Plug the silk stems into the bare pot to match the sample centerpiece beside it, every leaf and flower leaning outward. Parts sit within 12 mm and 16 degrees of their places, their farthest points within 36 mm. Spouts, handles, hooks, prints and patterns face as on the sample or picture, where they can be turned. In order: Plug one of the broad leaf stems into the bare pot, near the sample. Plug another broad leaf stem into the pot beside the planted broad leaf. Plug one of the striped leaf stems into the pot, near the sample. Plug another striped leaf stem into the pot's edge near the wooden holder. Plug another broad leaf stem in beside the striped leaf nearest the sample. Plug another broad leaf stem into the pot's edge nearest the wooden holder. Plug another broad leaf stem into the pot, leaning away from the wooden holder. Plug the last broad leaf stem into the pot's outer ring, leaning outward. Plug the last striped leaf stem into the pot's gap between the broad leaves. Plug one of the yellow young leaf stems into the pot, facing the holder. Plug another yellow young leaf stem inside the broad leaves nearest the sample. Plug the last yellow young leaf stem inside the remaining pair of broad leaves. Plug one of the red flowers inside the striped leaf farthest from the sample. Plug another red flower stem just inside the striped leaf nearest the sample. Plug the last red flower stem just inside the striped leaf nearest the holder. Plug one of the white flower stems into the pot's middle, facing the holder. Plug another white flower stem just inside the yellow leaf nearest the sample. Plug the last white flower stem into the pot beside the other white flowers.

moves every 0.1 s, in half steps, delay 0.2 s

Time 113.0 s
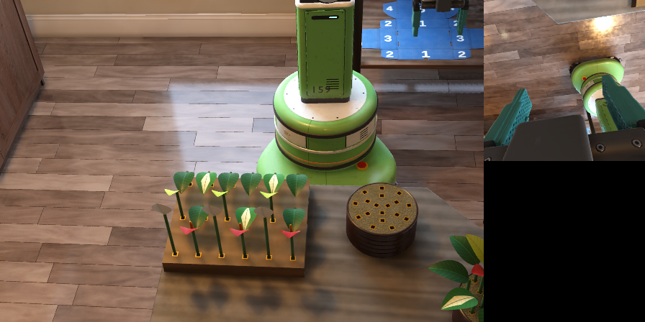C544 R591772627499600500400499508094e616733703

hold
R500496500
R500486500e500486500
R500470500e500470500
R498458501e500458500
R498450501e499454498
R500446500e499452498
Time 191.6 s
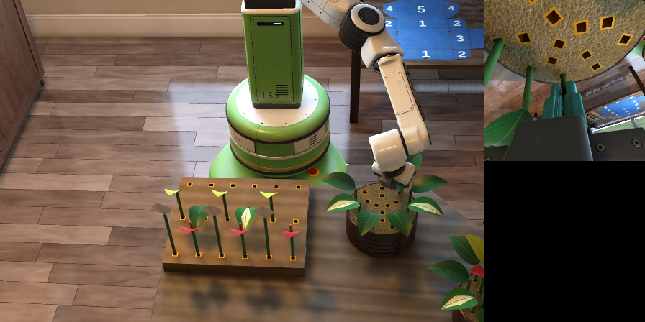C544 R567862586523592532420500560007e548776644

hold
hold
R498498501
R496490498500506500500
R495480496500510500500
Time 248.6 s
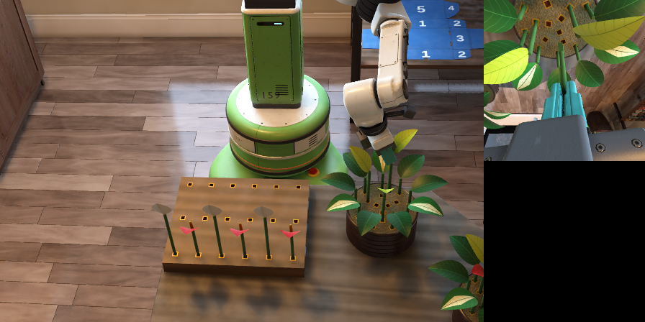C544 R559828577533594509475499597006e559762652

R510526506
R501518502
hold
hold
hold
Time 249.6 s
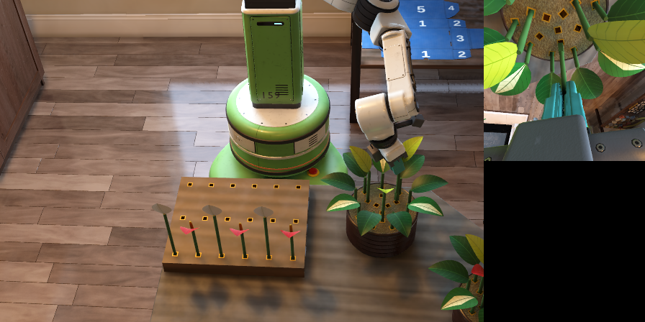C544 R564838579532594513462500593006e557768652

R500528500500486500500
R500530500500486500500
R500532500500488500500
R500532500498492501500
R501530502
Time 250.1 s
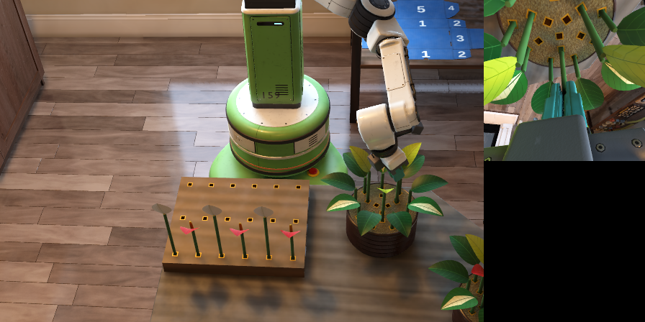C544 R564845579531594517454499589006e555771650

R499522503
hold
hold
R498506501500512500500
R498502501500524500510
R498500501498518501509
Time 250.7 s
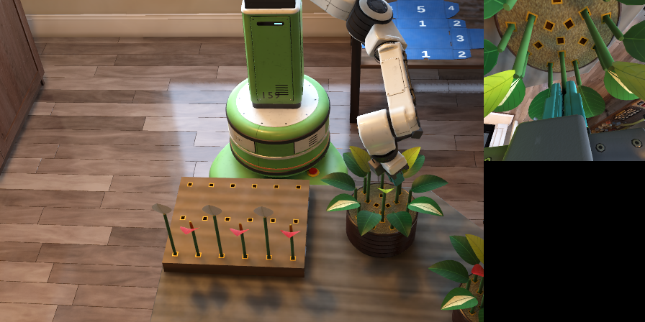C544 R564848579530594517452500588006e553773649

R500500500498508501500
hold
hold
hold
R498498501
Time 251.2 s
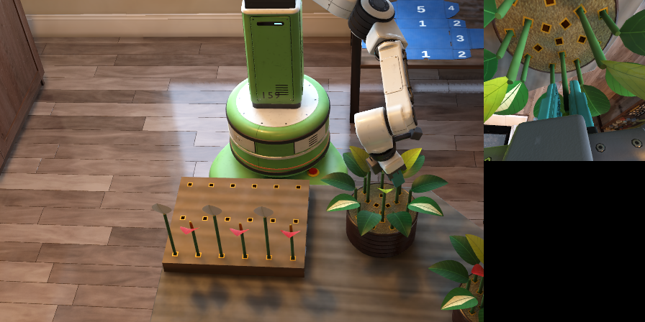C544 R564848579532594513462500593015e555773651

R496490500e503490498
R495480499
R491470496
R488462495
R484454493
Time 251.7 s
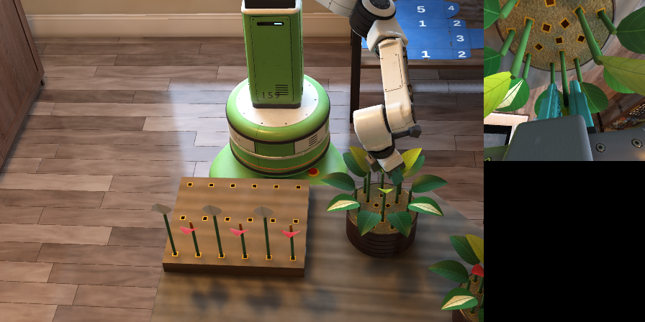C544 R563846578532594513462500593015e555772651

R480450493501502502508
R472450491501512502500
R464454490500524500500
R451464491500532500500
R442470492501536502500
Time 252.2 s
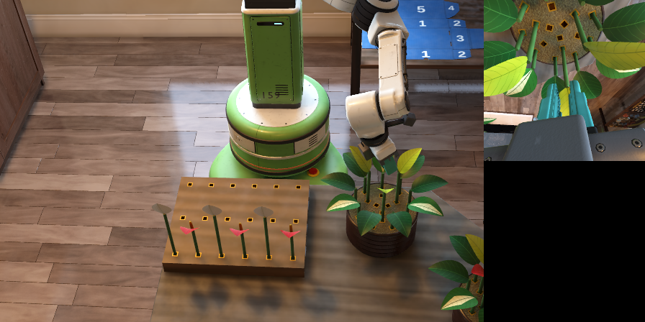C544 R557833576532594511468500595016e557767650

R435474491499538503500e503480494
R430478490499538503500e499484491
R423484491501538502500e494490485
R414488492501538502500
R411492494501538502500
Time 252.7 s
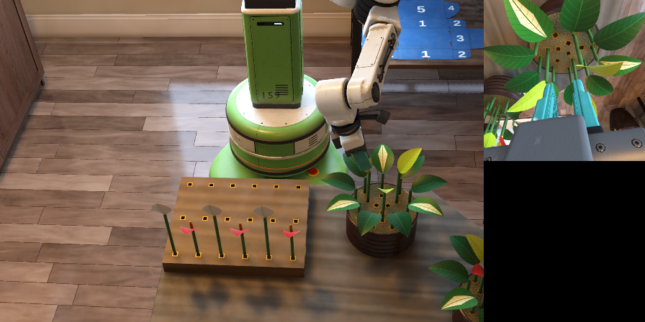C544 R540826574533594499502500600023e557762649

R408494493499538503500
R405500492499538503500
R401502492501538502500
R398506492502538503500
R397508493502538503500
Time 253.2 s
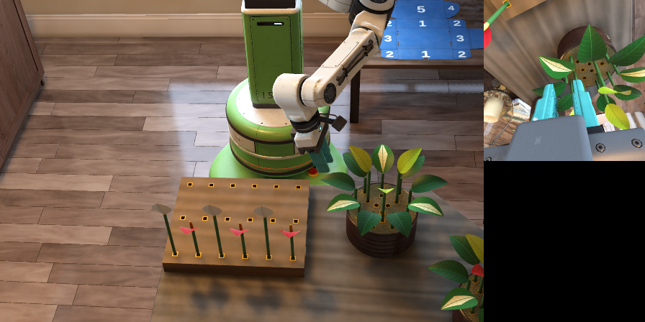C544 R516825572529595488537500593023e553762642

R398510494501538502500e460502458
R397512493501538502500e457500458
R398514492501538502500
R399516493501538502500
R401518492501538502500
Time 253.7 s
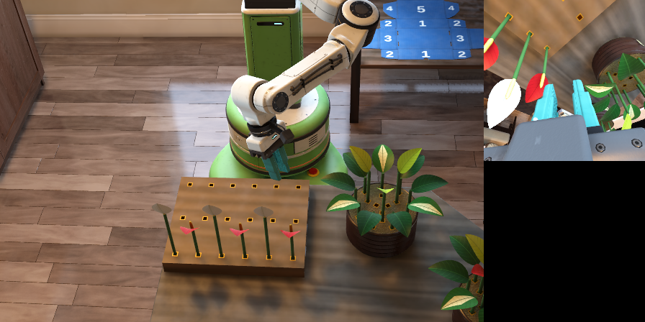C544 R488827570522596481567500574023e543763631

R403522491501538502500
R405524492501538502500
R408526493501538502500
R414528492501538502500
R420530489501538502500e448506474
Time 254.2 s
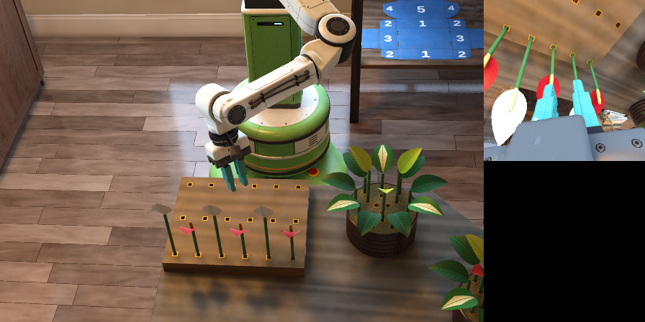C544 R462833568513596476589500546023e528766621

R426532487501540502500
R431534489501540502500
R440538488503538501500
R448540486503536501500
R459542485500534500500
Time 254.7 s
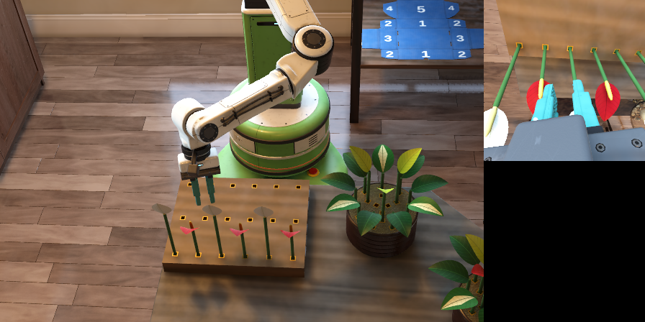C544 R442842565503597475599500512023e515769615

R469546483500530500500
R484548484500518500500
R494550485
R498544489
R499536491
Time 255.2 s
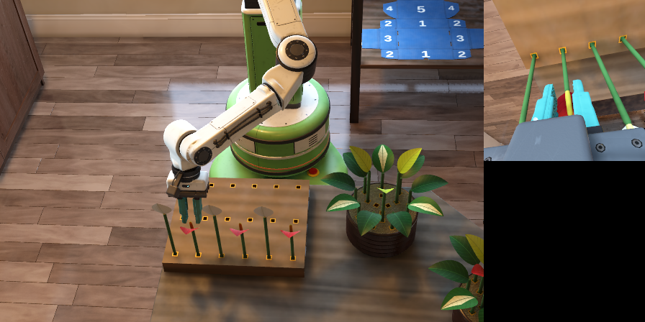C544 R434855560497597476599499487023e505774614

R499526494
R500516496
R501506497
R500502500
hold
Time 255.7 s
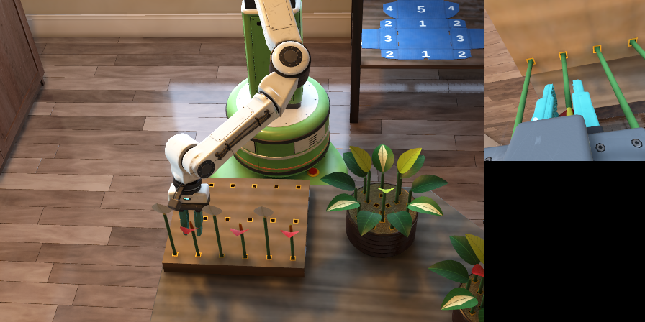C544 R433863558497597476599500487023e501779615

hold
R501498502501500502476
hold
R500500500500500500500
hold
hold
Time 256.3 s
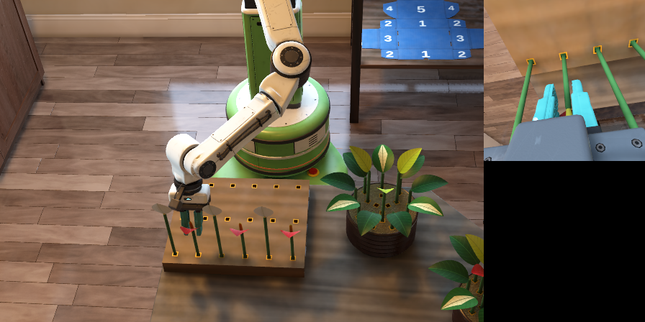C544 R433863558497597476599500487017e501779615

hold
R500498500
R500488500
R498476501
R498460501e509476492
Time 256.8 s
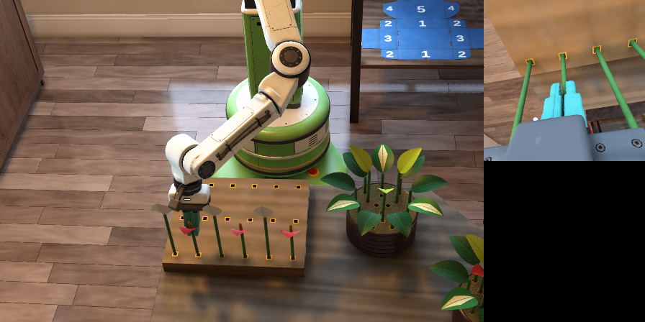C544 R433863558497597476599500487007e501779615

R499450498
R499438498
R500434500500498500500
R504432502500486500500
R506434506500474500500
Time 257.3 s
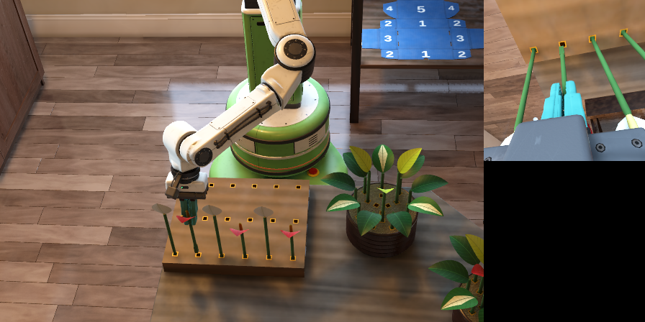C544 R433850558497597476599500488007e504773613

R511440507500466500500
R520444507500462500500
R530450508500462500500e516472495
R536454507500462500500
R543460507500462500500
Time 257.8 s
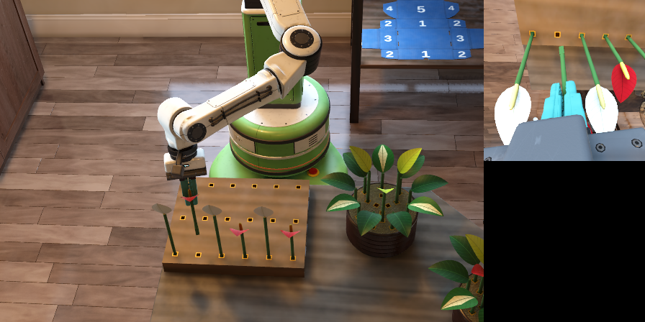C544 R437834559503597475599501515007e507766612

R548462507500462500500
R553466508499460498500
R558470508499460498500
R563472505500462500500
R565474504500462500500
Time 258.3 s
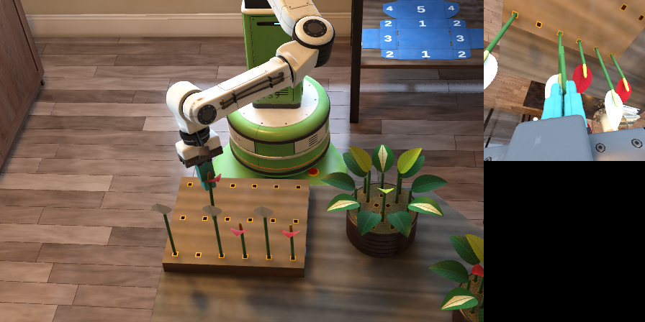C544 R449824562512597477587500549007e514761613

R567478505500462500500e536488514
R570480506501462497500e539486516
R575482505501462497500e539492519
R576484507500462500500e541496523
R577486506500462500500
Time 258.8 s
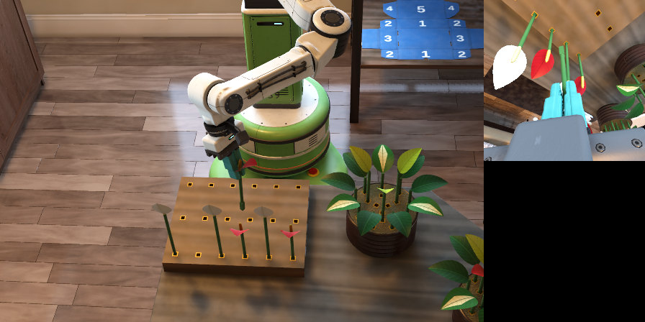C544 R467817563520596483565500576007e525758617

R577488506500462500500
R577490506499462498500
R579492505499462498500
R579492505502460499500
R580494507502460499500e533492525
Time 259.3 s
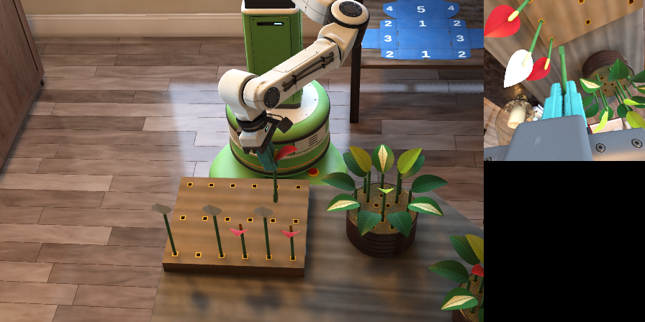C544 R488814564525596490534501594007e535758623

R578498508500462500500e535476524
R578498508499462498500e531474521
R578500508499462498500e526488522
R575504510500462500500e526500524
R573504511500462500500
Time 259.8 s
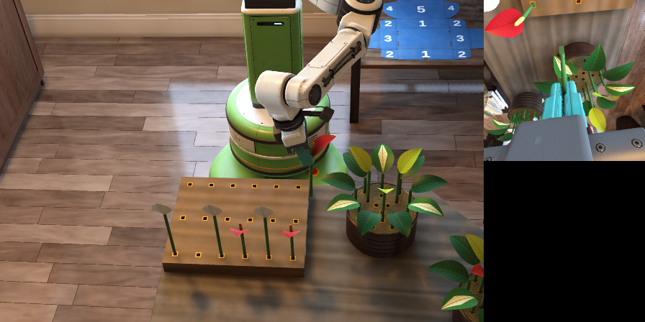C544 R510813566527596500498500600007e544755630

R572506509500462500500
R570508510501462497500
R567512512501462497500
R564514514500462500500
R562516515500462500500
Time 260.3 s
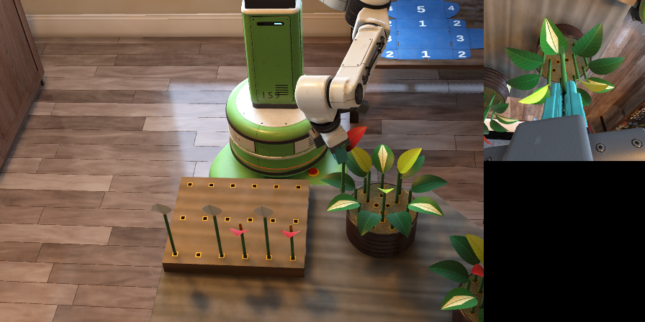C544 R529815569526596510463500593007e550756636

R558516517499462498500
R552518518499462498500e511506515
R549518520500462500500
R544518521500462500500
R538522522502462499500
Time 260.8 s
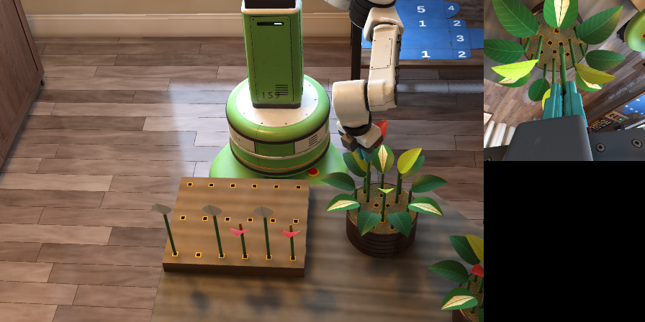C544 R545820573521596519432501574007e553759641

R532522523502462499500
R526522524500462500500
R521522525500462500500
R517522525500462500500
R511524524500462500500
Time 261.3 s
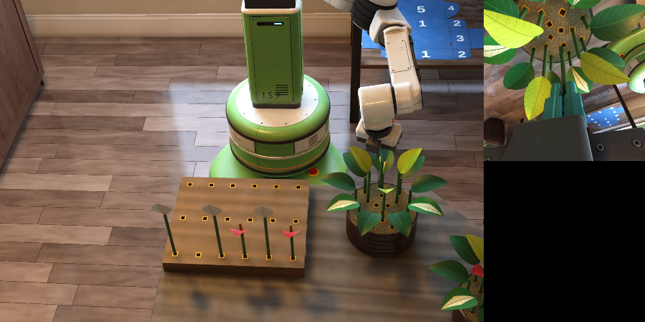C544 R554826579513596526411500545007e555763646

R507522519500464500500e503514512
R504524514502468499500e499512505
R502522508502480499500e497512502
R499522503e496512505
R500512500e497504499
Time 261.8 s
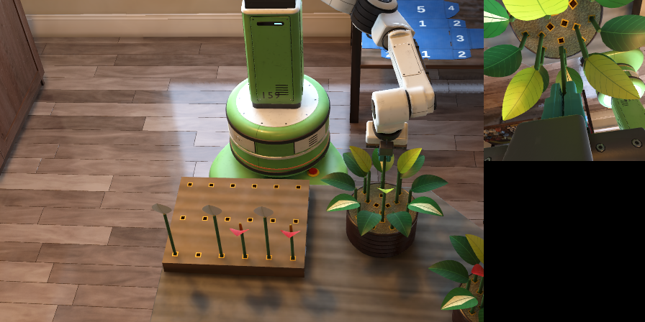C544 R556832584505596529401500517007e556768649

hold
hold
hold
R501514502498500501500
R501528502
R501530502
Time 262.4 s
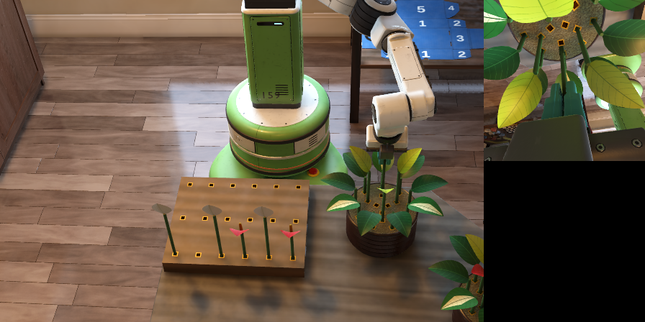C544 R556835584504595530401500514007e555769649

R498522501500498500500
R498524501500492500500
R500528500500486500500
R500532500500484500500
R501534502498486501500
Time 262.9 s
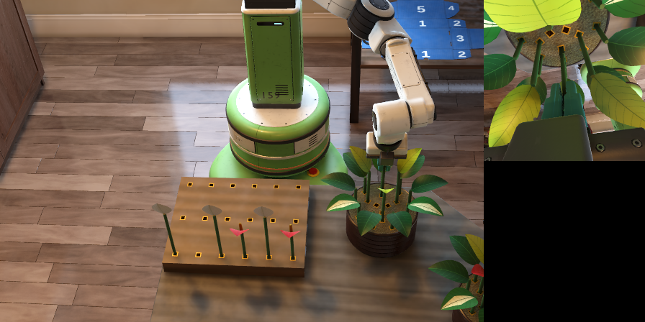C544 R556841585504596529401500512007e554772649

R499534503
R498532501
R498524501
hold
hold
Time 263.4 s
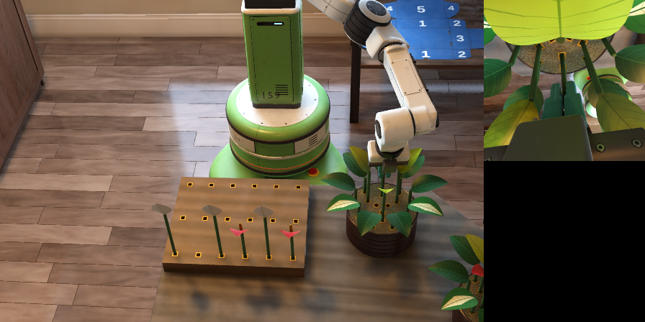C544 R556848585500596529400500502007e552776648

R498508501498512501500
R498504501498524501510
R498502501498518501508
hold
R500502500500502500500
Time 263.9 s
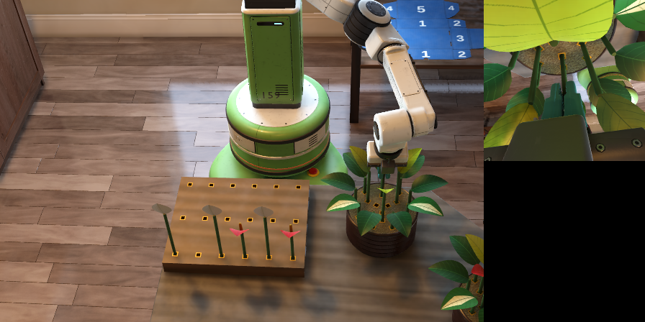C544 R556848585503596529401500510007e552775648

hold
hold
R499496498
R498490497
R499480494
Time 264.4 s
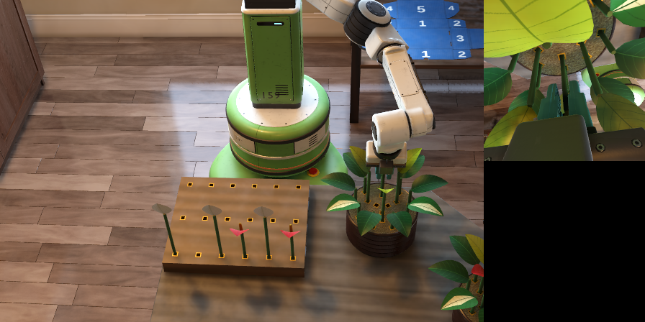C544 R556848585503596529401500513015e552776648

R499470491
R498462489
R497454488e507472492
R494446485498500501509e507468489
R475448477496500500500
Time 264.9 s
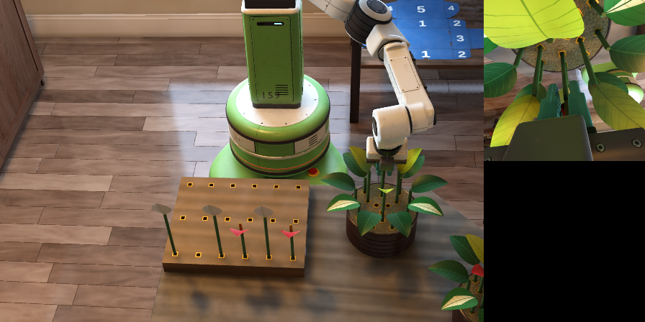C544 R556842583503596529401500513015e552773647

R451456471494500501500
R426466468491500501500
R412474468487500501500
R400486470483500503500
R392496472483500503500e483516487
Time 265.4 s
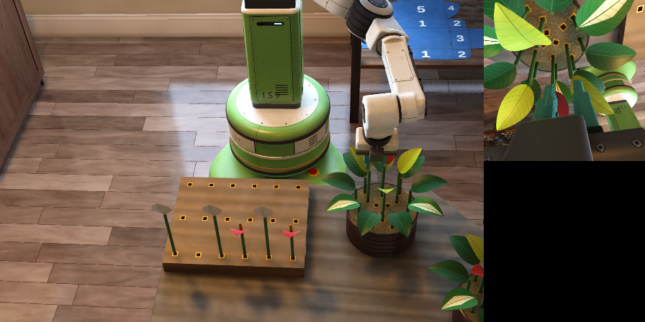C544 R546830576503597525401500513024e552768644

R388504474481500504500
R389510476480500505500
R390518478479500503500
R391522480479498503500
R391526482479498503500e470530487
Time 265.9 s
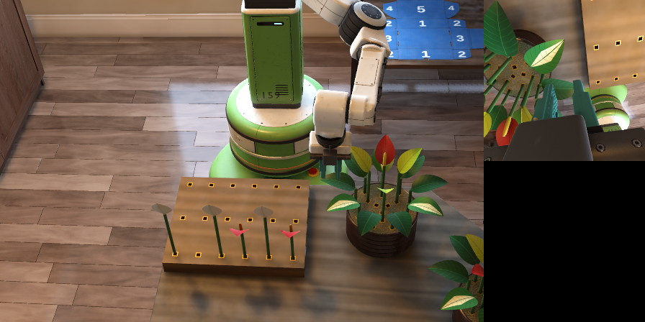C544 R518829569501600508401500513024e547774641

R392528481479500503500
R394534480480500502500
R397538481481500504500
R401542481483500503500
R407546479485500502500e450524478
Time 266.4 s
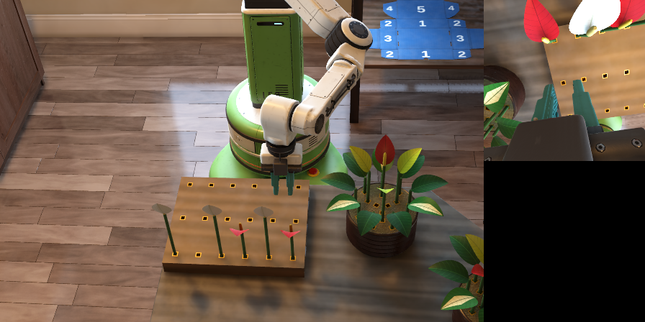C544 R489837563499599489401500512024e538782637

R419550480488500503500e453520479
R436552481489500502500
R464554482
R488552484
R500544488
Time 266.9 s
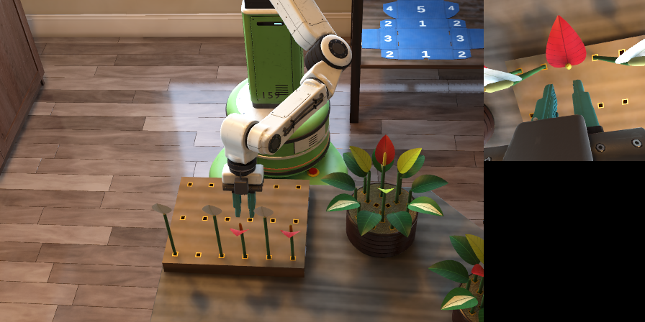C544 R466850558497597477401500512024e525789632

R499534491
R499526494
R500518496
hold
hold
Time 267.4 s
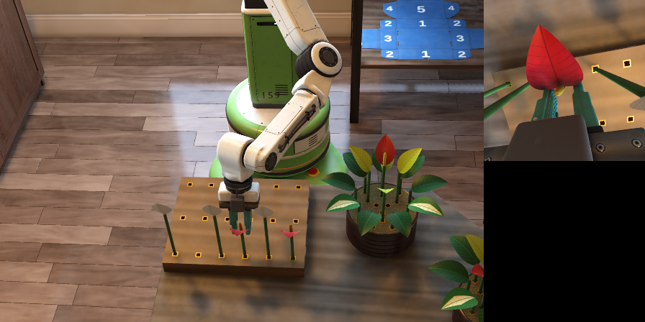C544 R464861555497597476401500512024e519793632

hold
R501500502500500500476
hold
hold
hold
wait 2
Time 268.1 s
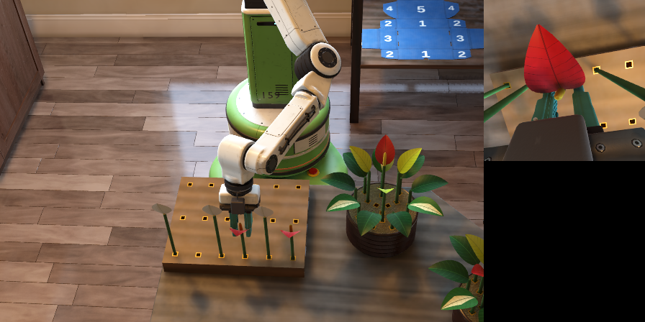C544 R464862555497597476401500512024e519794632

hold
hold
R500494500
R500482500
R499468498
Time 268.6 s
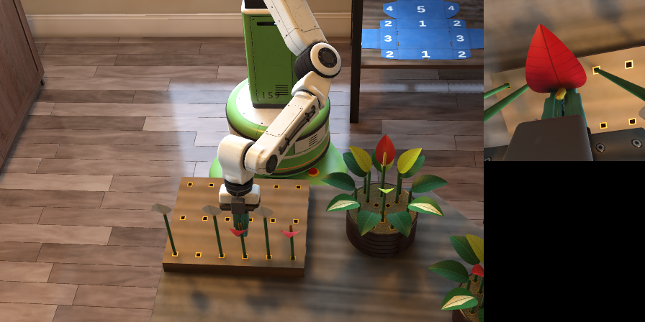C544 R464862555497597476401500512007e519794632

R499456498e511480491
R500444500e515474489
R500436500e515474489
R509428504500498500500e522474494
R525420516500492500500e534474503
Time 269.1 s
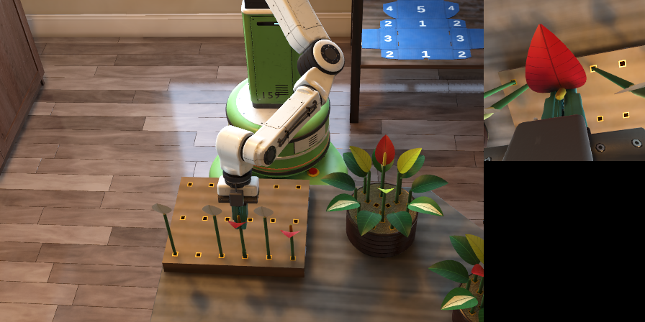C544 R464853554497597476401500512007e521790630

R546418524500486500500e547476514
R564422528500482500500e555478524
R580430528500478500500e557480532
R590436529500472500500e557482539
R597444527500468500500e553484541
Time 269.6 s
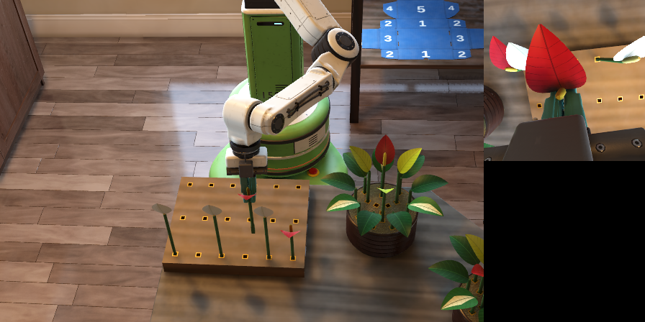C544 R473833559499597475400500503007e532783632

R600452525500466500500e553486543
R604460523497464499500e549488545
R608466523497462499500e546490547
R611474524499462498500e540492549
R611484521499462498500e534494547
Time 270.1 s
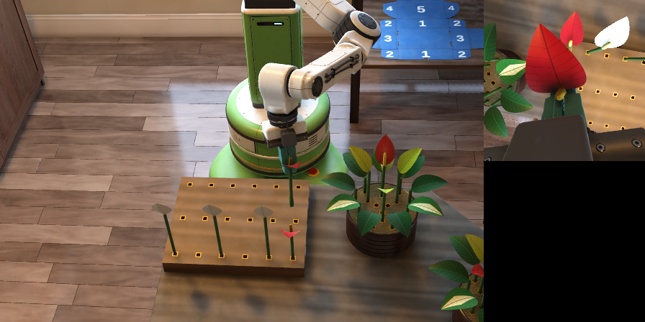C544 R499818565506596474403499474007e546779644

R610496519499462498500e531496547
R612508518500464500500
R612520514499466498500
R608532512499468498500
R602542506499470498500
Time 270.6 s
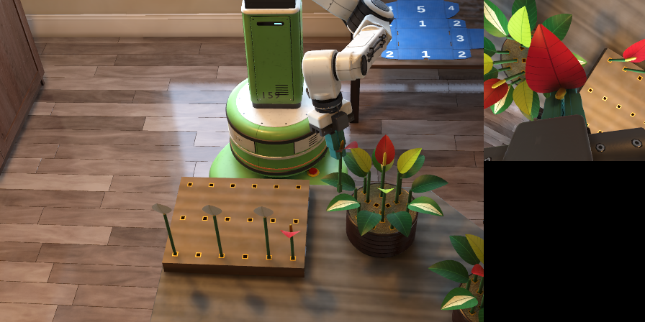C544 R529815571516596477418500443007e555778657

R598548499499474498500e505508520
R586552490499480498500e502504508
R573548486499484498500
R548540486499490498500
R521530492
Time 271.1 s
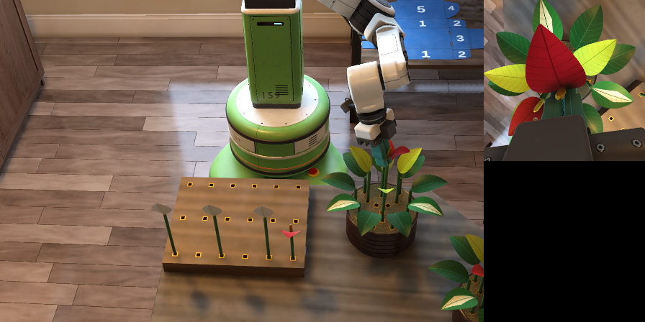C544 R556827571522596482435500424007e557781663

R503520498
hold
hold
hold
R498512501499498503500
